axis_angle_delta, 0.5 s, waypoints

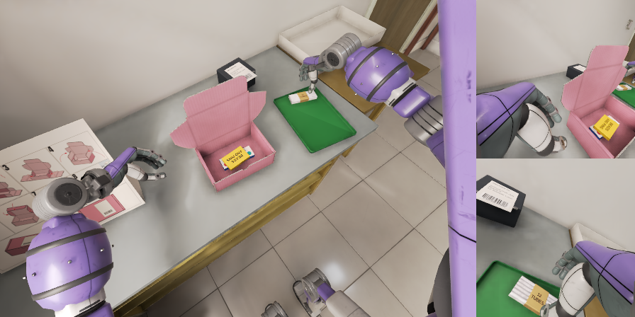R 649 -446 877, 0 0 -100, 94 -35 0, 54, tips 15 12 124, 21 81 125, 4 81 125, -13 82 122. L 591 151 951, -23 -60 -77, -93 36 0, 24, tips 15 -27 124, 21 -66 126, 4 -66 126, -13 -66 122. Base. Camera 243 101 1453, 44 -24 -87, -56 -83 -6

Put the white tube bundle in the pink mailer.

right position: -0.8 0.6 -5.9; rotation: -0.28 -0.25 -0.93 0.6; gripper: 5.4; thumb: 0.0 0.0 0.0; index: 0.0 0.0 0.0; middle: 0.0 0.0 0.0; ring: 0.0 0.0 0.0
left position: 0.0 0.0 0.0; gripper: 2.3; thumb: 0.0 0.0 0.0; index: 0.0 0.0 0.0; middle: 0.0 0.0 0.0; ring: 0.0 0.0 0.0
base: 0.0 0.0 0.0
